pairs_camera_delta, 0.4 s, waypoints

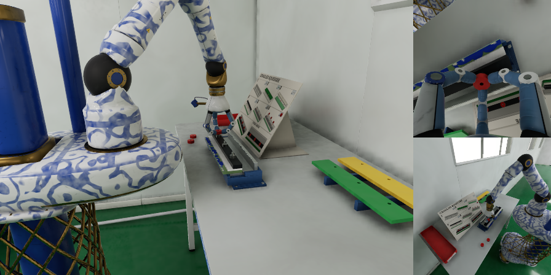R 45 -15 1122, 5 95 31, 74 -24 62, 24, tips 0 -20 132, 17 10 132, -16 11 132. Base. Camera 406, -4 -95 -30

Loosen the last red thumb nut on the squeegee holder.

position x=+0 y=-1 z=+0 rotation rx=-2.0 ry=-49.2 rz=-15.8 grip=-15 thumb thumb_x=+0 thumb_y=+5 thumb_z=-3 index index_x=-9 index_y=-6 index_z=-6 middle middle_x=+10 middle_y=-6 middle_z=-7 | base forward=+0 left=+0 turn_left=+0.0
